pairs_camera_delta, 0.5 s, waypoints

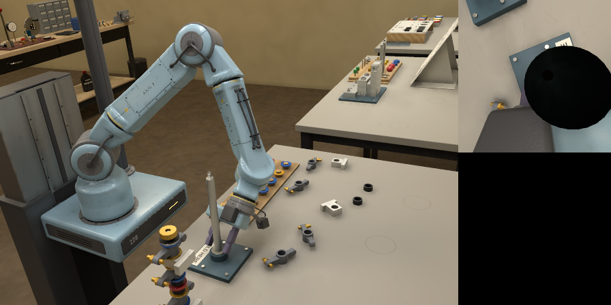R -9 221 982, -36 92 -13, -77 -22 60, 42. Base. Camera 666, -9 -90 -43

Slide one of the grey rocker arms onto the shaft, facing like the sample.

position x=+6 y=-15 z=+2
